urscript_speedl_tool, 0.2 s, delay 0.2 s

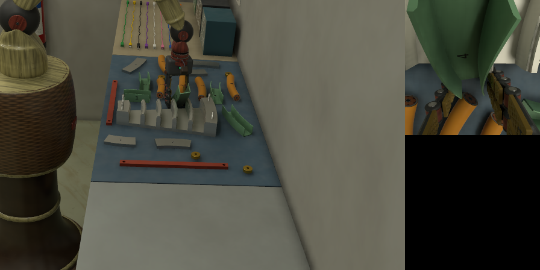R -13 906 1740, 0 100 2, -96 0 -30, 48. Base. Camera 935, 5 51 86, 100 -10 0

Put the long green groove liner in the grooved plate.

speedl(in_tool([-0.129, -0.015, -0.061, 0.01, 0.05, -0.16]), a=5)
rq_move(164)
set_base([0.000, 0.000, 0.00])
